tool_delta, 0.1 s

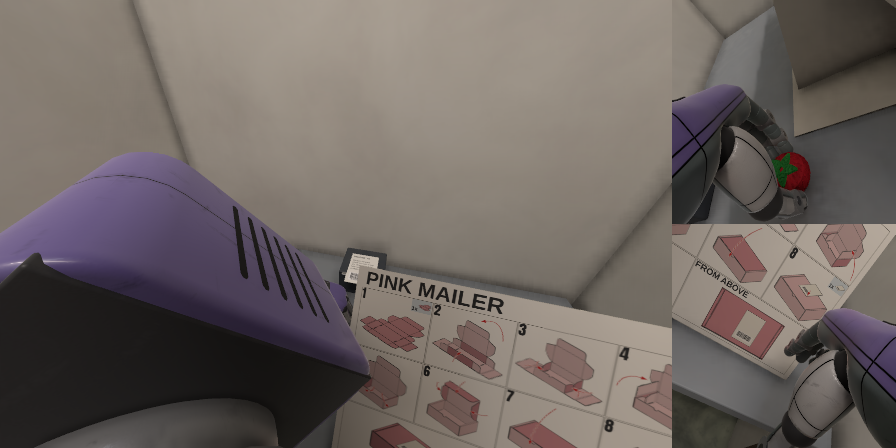R 320 377 -84, -1 100 -1, 36 2 93, 96, tips 15 -12 123, 21 104 125, 4 107 125, -13 107 122. L -12 454 304, 4 100 0, -100 4 -2, 36, tips 15 -19 124, 21 -71 125, 4 -71 125, -12 -65 122. Base. Head 66 31. Camera 494, 0 52 85, 100 0 0

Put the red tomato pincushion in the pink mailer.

Rt500500501i500501500m500500500r500500500 L500499475500500500485t501484497i499511498m501507498r500500500 B500500500
